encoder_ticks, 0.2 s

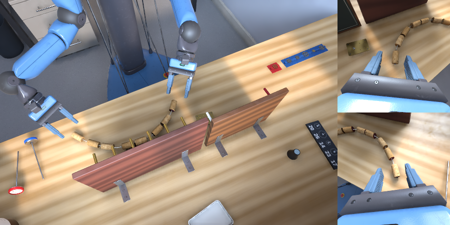R joints 60 -1 97 42 -88 101, 398 -463 76, 63 25 -74, 36 -93 0, 58. L joints -24 -1 94 25 -52 145, 502 -52 74, 46 -56 -68, -77 -63 0, 59. Torso joints 656. Base. Camera 880 -308 811, -39 22 -89, 55 83 -4
2727,2036,3146,2526,1047,3192,58,1775,2035,3120,2327,1456,3702,59,656,0,0,2048

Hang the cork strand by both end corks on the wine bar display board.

2724,2054,3103,2529,1046,3155,55,1755,2041,3092,2304,1491,3736,56,656,0,0,2048
